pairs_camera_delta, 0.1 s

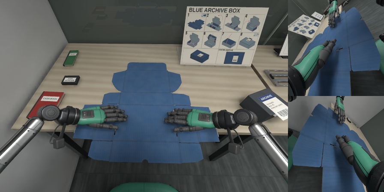R 181 147 575, -15 56 82, -92 -38 9, 25, tips 55 104 74, 27 144 94, 7 143 112, -16 143 100, -40 121 87. L -167 137 579, 15 57 81, -93 36 -8, 27, tips 56 -104 74, 27 -143 97, 7 -149 106, -17 -142 100, -40 -123 85. Base. Head 0 45. Camera 1291, 0 -62 -79

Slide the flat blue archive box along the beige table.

R: position x=+13 y=+18 z=-41 rotation rx=-1.0 ry=-2.8 rz=-9.2 grip=-1 thumb thumb_x=+1 thumb_y=-1 thumb_z=+0 index index_x=-1 index_y=-2 index_z=+4 middle middle_x=-1 middle_y=+2 middle_z=-1 ring ring_x=-2 ring_y=+2 ring_z=-2 little little_x=+0 little_y=+2 little_z=-3 | L: position x=-24 y=-41 z=+17 rotation rx=+0.0 ry=+0.8 rz=-0.6 grip=+1 thumb thumb_x=+0 thumb_y=+0 thumb_z=+0 index index_x=-1 index_y=+0 index_z=+0 middle middle_x=-2 middle_y=-3 middle_z=-3 ring ring_x=+0 ring_y=-2 ring_z=-2 little little_x=+0 little_y=-1 little_z=-1 | base forward=+0 left=+0 turn_left=+0.0 | head pan=+0.2 tilt=+0.0
